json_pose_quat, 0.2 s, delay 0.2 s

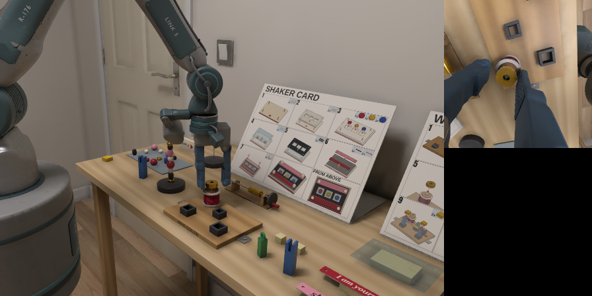R 473 -94 872, 0 0 -100, -97 24 -1, 43. Base. Camera 177 -872 1245, 38 87 -32, 92 -40 2
{"arm": {"position": [0.473, -0.094, 0.872], "rotation": [0.001, -0.617, 0.787, -0.002], "gripper": 0.043}, "base": [0.000, 0.000, 0.000]}

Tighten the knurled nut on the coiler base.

{"arm": {"position": [0.476, -0.109, 0.870], "rotation": [0.000, -0.887, 0.461, -0.003]}}
